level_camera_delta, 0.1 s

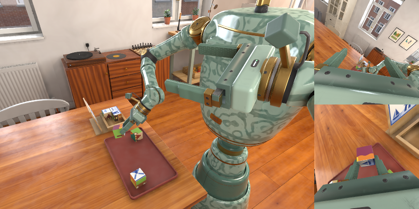R -154 539 651, -68 70 -21, -10 20 97, 44. L 60 117 319, -78 7 62, 57 -30 76, 110. Base. Camera 649, 0 53 85, 100 0 0

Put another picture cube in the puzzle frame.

R485489546477517463490 L500500501500500500500 B500500500
